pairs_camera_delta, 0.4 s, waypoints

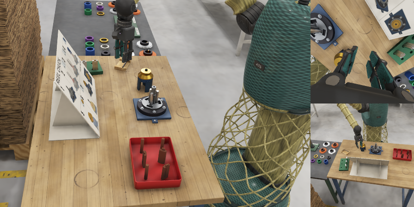R -144 -217 1532, -9 81 58, -72 -45 53, 36. Camera 906, 10 -81 -58

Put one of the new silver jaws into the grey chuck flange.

position x=-59 y=-28 z=+41 rotation rx=-4.6 ry=+42.1 rz=+30.5 grip=+3
